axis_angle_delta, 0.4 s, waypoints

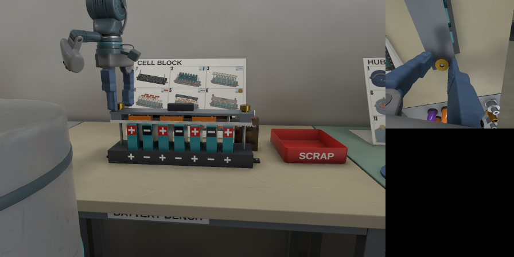R 472 -158 950, 1 0 -100, -72 70 0, 37. Base. Camera -311 -275 1079, 96 -11 -25, -12 -99 -1

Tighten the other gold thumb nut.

position: -0.4 -1.5 0.0; rotation: 0.00 0.00 1.00 54.9
base: 0.0 0.0 0.0
